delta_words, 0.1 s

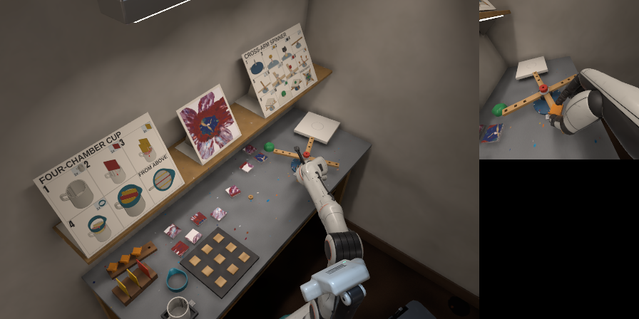R 309 1284 1257, -34 75 57, 89 6 45, 14, tips 22 42 176, 22 91 179, 10 64 89, -15 61 79, -31 59 72. Base. Camera 2202, 0 70 71, 100 0 0

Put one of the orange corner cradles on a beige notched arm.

R left 1 down 6 close 14t502518495i502481494m500500500r500500500l501500500 B500500500
